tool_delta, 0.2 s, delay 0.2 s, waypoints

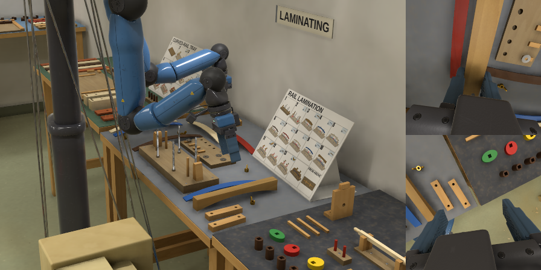R 86 683 1617, 24 96 -12, 22 -17 -96, 94. L 73 783 2373, 1 100 0, -88 1 -47, 30. Base. Camera 935, 0 36 93, 100 -1 0

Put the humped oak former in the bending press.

R500499500501500500500 L554578478500500498470 B500500501
